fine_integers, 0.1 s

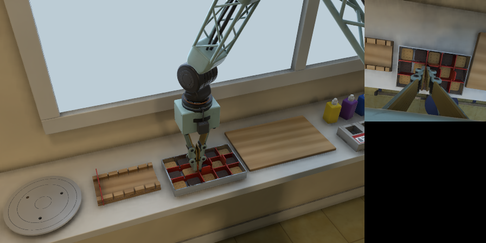R 665 332 52, 1 0 -100, -1 -100 0, 2. Camera -145 655 873, 76 -26 -60, -33 -94 -1
66497,33227,5235,31377,-107,114,213

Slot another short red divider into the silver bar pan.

66574,33176,4770,31429,-86,12,7
